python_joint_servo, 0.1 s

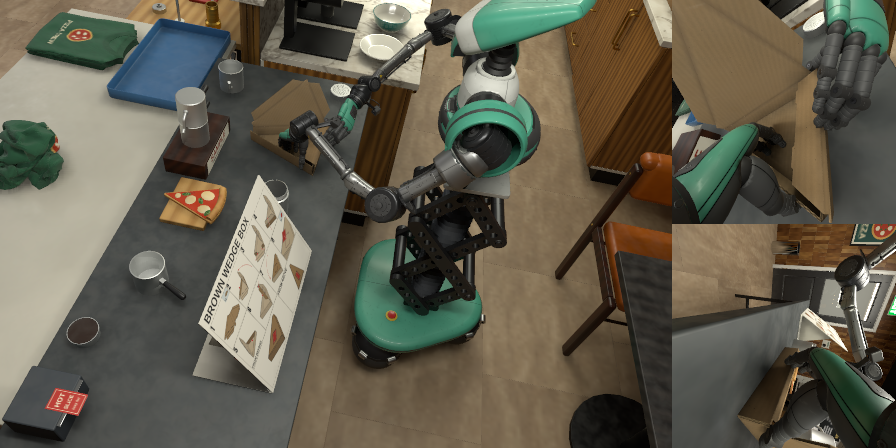R joints 49 64 -79 116 -88 12 79, 448 -87 919, 78 27 -57, -32 95 1, 96, tips 14 -12 123, 21 106 124, 5 108 125, -13 107 122, -28 104 102. L joints 43 17 -42 84 49 -78 -22, 512 25 903, -7 11 -99, -48 87 13, 79, tips 11 -5 124, 21 -90 125, 3 -107 123, -12 -92 122, -28 -104 102. Torso joints 330. Base. Camera 299 1255 2096, 3 -64 -77, -98 -17 10
right.servo_j([0.857, 1.121, -1.376, 2.025, -1.540, 0.206, 1.382])
right.gripper.move(0.096)
right.move_thumb(0.014, -0.012, 0.123)
right.move_index(0.021, 0.106, 0.124)
right.move_middle(0.005, 0.108, 0.125)
right.move_ring(-0.013, 0.107, 0.122)
right.move_little(-0.028, 0.104, 0.102)
left.servo_j([0.748, 0.294, -0.724, 1.459, 0.862, -1.353, -0.390])
left.gripper.move(0.079)
left.move_thumb(0.011, -0.005, 0.124)
left.move_index(0.021, -0.090, 0.125)
left.move_middle(0.003, -0.107, 0.123)
left.move_ring(-0.012, -0.092, 0.122)
left.move_little(-0.028, -0.104, 0.102)
torso.move(0.330)
base.move(0.000, 0.000, 0.000)

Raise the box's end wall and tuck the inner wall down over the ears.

right.servo_j([0.832, 1.100, -1.374, 2.008, -1.573, 0.105, 1.451])
right.gripper.move(0.090)
right.move_thumb(0.012, -0.005, 0.125)
right.move_middle(0.003, 0.105, 0.126)
right.move_ring(-0.012, 0.108, 0.122)
right.move_little(-0.028, 0.104, 0.103)
left.servo_j([0.757, 0.282, -0.739, 1.431, 0.853, -1.369, -0.383])
left.gripper.move(0.075)
left.move_thumb(0.015, -0.007, 0.124)
left.move_index(0.021, -0.091, 0.125)
left.move_middle(0.004, -0.100, 0.125)
left.move_little(-0.028, -0.104, 0.103)
